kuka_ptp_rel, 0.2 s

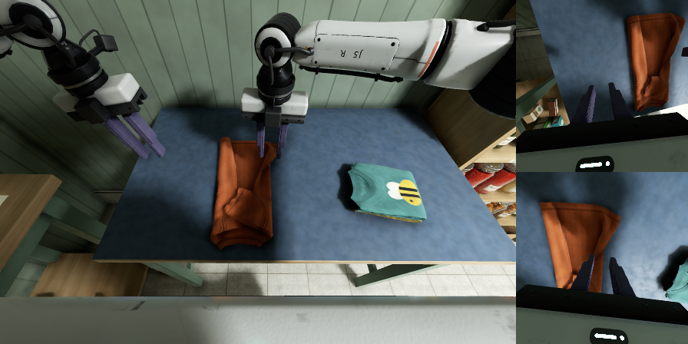R joints 95 15 -97 82 -84 85 73, 488 -32 86, 0 0 -100, -11 -99 0, 34. L joints 110 57 -109 104 -72 79 44, 450 246 132, 0 -18 -98, -1 -98 18, 31. Torso joints 320. Base. Head 0 54. Camera 143 0 479, 58 0 -81, 0 -100 0

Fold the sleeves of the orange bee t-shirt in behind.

R: PTP_REL {A1 -0.22, A2 1.16, A3 -0.12, A4 -3.64, A5 0.09, A6 0.67, A7 -4.84}
R: GRIP(38.8)
